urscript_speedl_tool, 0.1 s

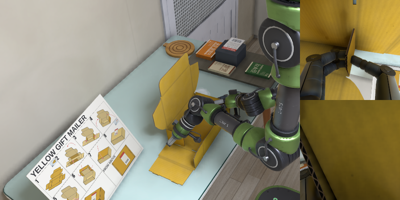R 115 1056 1170, -83 36 44, -55 -33 -77, 23, tips 0 -20 127, 12 24 130, -12 17 128. L -54 1069 999, -32 83 46, -64 17 -75, 0, tips 0 8 128, 12 -6 129, -12 -6 130. Base. Camera 1114, -9 65 76, 99 14 0

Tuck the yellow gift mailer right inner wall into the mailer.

speedl(in_tool([0.003, -0.008, -0.002, 0.02, 0.09, -0.13]), a=5) # right
rq_move(210) # right
set_thumb([0.000, 0.000, 0.000]) # right
set_index([0.000, 0.000, 0.000]) # right
set_middle([0.000, 0.000, 0.000]) # right
speedl(in_tool([0.000, 0.000, 0.000, 0.00, 0.00, 0.00]), a=5) # left
rq_move(255) # left
set_thumb([0.000, 0.000, 0.000]) # left
set_index([0.000, 0.000, 0.011]) # left
set_middle([0.000, 0.000, 0.000]) # left
set_base([0.000, 0.000, 0.00])
